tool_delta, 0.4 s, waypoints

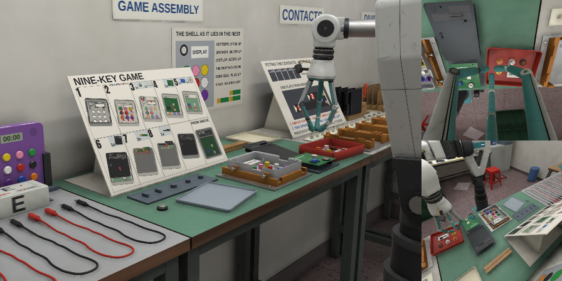R 318 281 1417, -3 100 1, 96 3 27, 11, tips 0 -13 199, 10 6 199, -10 6 199. Camera 1151, 0 22 98, 100 -1 0

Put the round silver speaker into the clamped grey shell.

R440399501500499500491t500503499i497498499m503498499
